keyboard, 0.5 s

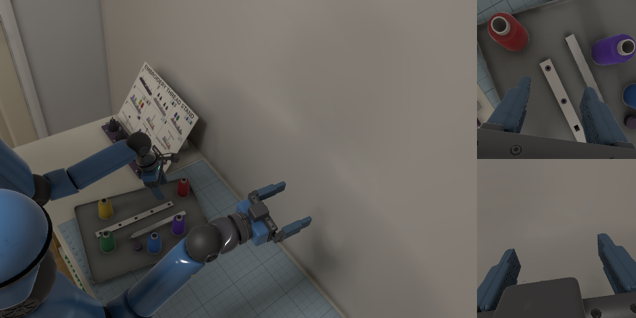R 238 679 506, 87 -9 48, 48 0 -87, 94. L -92 1077 814, 32 95 -1, -2 0 -100, 59. Base. Camera 1198, 12 73 67, 99 -17 0

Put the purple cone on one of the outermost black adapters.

L> d46 f12 s78 e2 l2
